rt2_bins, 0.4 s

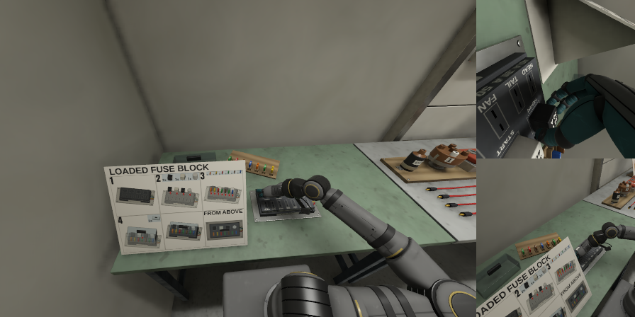R 410 0 63, 62 1 -78, 1 100 2, 33, tips 13 16 105, 22 61 106, 4 62 106. Base. Camera 23 151 591, 75 -7 -66, -9 -100 0

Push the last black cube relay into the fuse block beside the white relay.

0 128 128 133 128 128 128 145 128 128 128 126 128 128 128 127 128 128 128 128
